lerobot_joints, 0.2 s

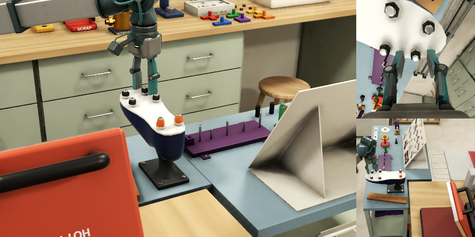R joints 38 102 191 191 0 -102 119, 696 -511 169, 0 0 -100, -38 93 0, 40. Torso joints 648. Base. Camera 215 -1620 667, 41 80 -44, 89 -46 1
{"j1.pos": 38.4, "j2.pos": 101.5, "j3.pos": 190.5, "j4.pos": 190.5, "j5.pos": 0.1, "j6.pos": -101.7, "j7.pos": 119.4, "grip.pos": 42, "t1.pos": 647.9, "forward.pos": 0.0, "left.pos": 0.0, "turn_left.pos": 0.0}

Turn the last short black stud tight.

{"j1.pos": 38.4, "j2.pos": 101.5, "j3.pos": 190.5, "j4.pos": 190.5, "j5.pos": 0.1, "j6.pos": -101.7, "j7.pos": 119.5, "grip.pos": 48, "t1.pos": 647.9, "forward.pos": -0.2, "left.pos": 0.0, "turn_left.pos": 0.0}
